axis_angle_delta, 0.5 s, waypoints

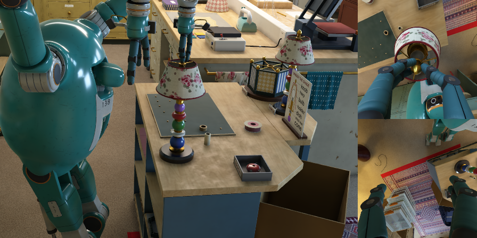R 308 -315 1248, 0 0 -100, 0 100 0, 126, tips 0 -75 146, 12 74 147, -12 74 147. L 387 113 1162, 0 1 -100, -7 -100 -1, 11, tips 0 15 145, 12 -10 146, -12 -17 146. Base. Camera 542 -1457 1651, -9 90 -42, 99 13 6

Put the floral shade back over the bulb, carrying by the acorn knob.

right position: 0.0 0.0 0.1
left position: 0.0 0.0 -0.9; rotation: -0.93 -0.36 -0.02 0.8; gripper: 0.0; thumb: 0.0 -1.1 -0.5; index: 0.0 0.8 -0.4; middle: 0.0 1.0 -0.4
base: 0.0 0.0 0.0
